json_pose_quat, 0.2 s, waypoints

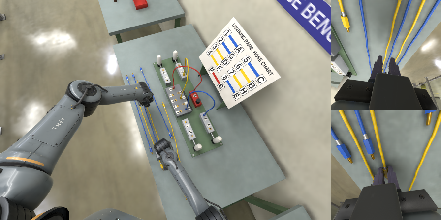R 268 36 16, -14 -11 -99, 61 -79 0, 14. L 571 267 78, 31 23 -92, -61 79 0, 20. Base. Camera 213 16 970, 35 11 -93, 29 -96 0
{"right": {"position": [0.268, 0.036, 0.016], "rotation": [0.029, 0.943, 0.321, -0.082], "gripper": 0.014}, "left": {"position": [0.571, 0.267, 0.078], "rotation": [0.187, -0.317, 0.928, 0.062], "gripper": 0.020}, "base": [0.000, 0.000, 0.000]}

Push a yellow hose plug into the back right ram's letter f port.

{"right": {"position": [0.265, 0.033, 0.023], "gripper": 0.000}}
